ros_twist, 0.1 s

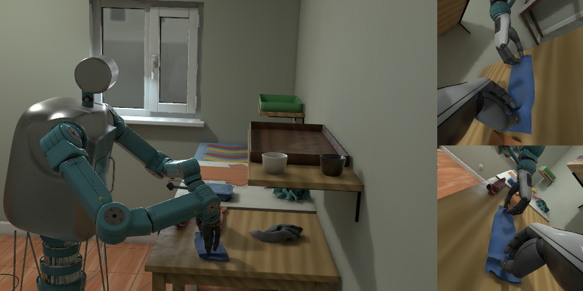R 538 -154 32, 0 0 -100, 25 97 0, 14, tips 16 34 123, 21 62 124, 4 64 125. L 506 27 30, 0 0 -100, -73 68 0, 15, tips 15 -33 124, 21 -62 126, 4 -63 126. Base. Camera 614 -1772 710, -4 98 -21, 100 4 4

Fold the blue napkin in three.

right_twist: {linear: {x: 0.000, y: 0.000, z: 0.000}, angular: {x: 0.00, y: 0.00, z: 0.00}}
right_gripper: {position: 0.021}
right_thumb: {thumb_x: 0.000, thumb_y: 0.000, thumb_z: 0.000}
right_index: {index_x: 0.000, index_y: 0.000, index_z: 0.000}
right_middle: {middle_x: 0.000, middle_y: 0.000, middle_z: 0.000}
left_twist: {linear: {x: 0.000, y: 0.000, z: 0.000}, angular: {x: 0.00, y: 0.00, z: 0.00}}
left_gripper: {position: 0.015}
left_thumb: {thumb_x: 0.000, thumb_y: 0.000, thumb_z: 0.000}
left_index: {index_x: 0.000, index_y: 0.000, index_z: 0.000}
left_middle: {middle_x: 0.000, middle_y: 0.000, middle_z: 0.000}
cmd_vel: {linear: {x: 0.000, y: 0.000}, angular: {z: 0.00}}
